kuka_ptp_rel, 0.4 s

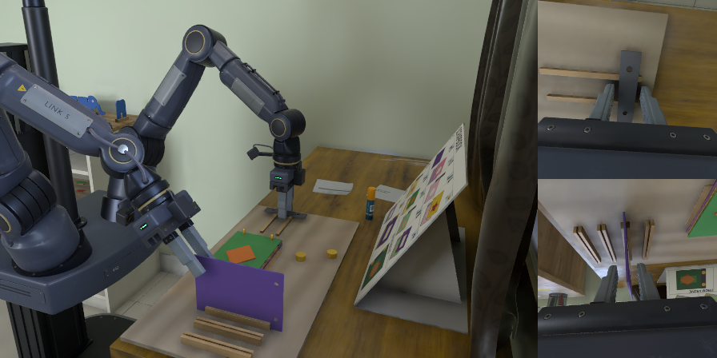R joints 3 9 8 120 -63 22 51, 498 -233 105, 64 -1 -77, 1 100 0, 26. L joints -10 34 -6 92 -20 58 16, 502 191 26, 0 0 -100, 1 100 0, 36. Torso joints 337. Base. Camera 838 -817 510, -33 88 -35, 93 36 1

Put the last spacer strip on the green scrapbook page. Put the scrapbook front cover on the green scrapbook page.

R: PTP_REL {A1 -0.05, A2 -0.02, A3 0.07, A4 0.01, A5 0.14, A6 0.14, A7 -0.05}
R: GRIP(0.1)
L: PTP_REL {A1 -0.05, A2 0.02, A3 0.00, A4 -0.04, A5 0.02, A6 0.11, A7 0.03}
L: GRIP(0.0)
